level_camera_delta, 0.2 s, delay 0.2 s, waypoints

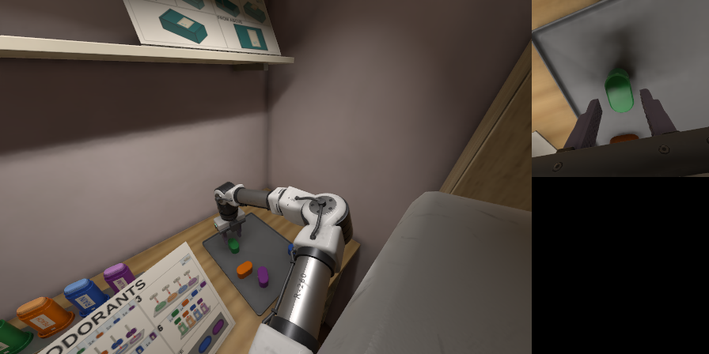R -137 585 501, 0 100 1, 79 0 61, 50. Base. Head -42 31. Camera 654, 0 51 86, 100 0 0

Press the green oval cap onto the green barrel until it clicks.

R499530499 B500500500
